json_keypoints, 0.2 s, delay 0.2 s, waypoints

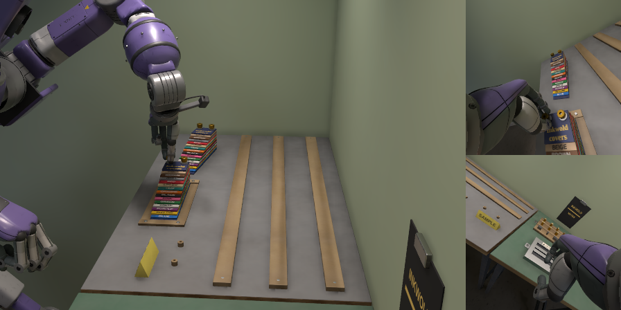R 349 -432 124, 0 0 -100, 100 0 0, 16, tips 17 25 107, 17 69 108, 6 44 74, -10 40 66. L 454 164 83, -1 2 -100, 33 -94 -2, 10, tips 15 -33 125, 24 -58 126, 7 -58 126, -10 -40 66. Base. Camera 706 -1086 558, -7 93 -35, 100 8 0
{"right": {"points": [348.5, -431.3, 243.6, 330.7, -431.7, 123.5, 366.6, -431.8, 123.6], "thumb": [17.1, 25.2, 106.7], "index": [17.4, 68.6, 107.6], "middle": [6.0, 43.7, 74.2], "ring": [-10.2, 39.9, 65.8]}, "left": {"points": [454.5, 162.4, 202.7, 458.7, 150.1, 82.4, 448.7, 178.7, 83.0], "thumb": [15.4, -32.8, 124.5], "index": [24.2, -58.0, 126.2], "middle": [6.7, -58.2, 126.1], "ring": [-9.8, -40.2, 65.8]}, "base": [0.0, 0.0, 0.000]}

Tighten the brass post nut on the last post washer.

{"right": {"points": [348.6, -431.8, 243.3, 330.4, -431.5, 123.4, 366.6, -431.5, 123.3], "thumb": [17.1, 25.2, 107.0], "index": [17.3, 67.9, 107.5], "middle": [5.7, 43.7, 73.4]}, "left": {"points": [453.2, 161.8, 202.5, 452.7, 154.0, 82.3, 453.7, 174.0, 82.7], "thumb": [15.9, -44.5, 121.0], "index": [22.7, -50.8, 123.2], "middle": [5.7, -54.5, 122.9], "ring": [-9.8, -40.2, 63.3]}, "base": [0.6, 0.0, 0.000]}
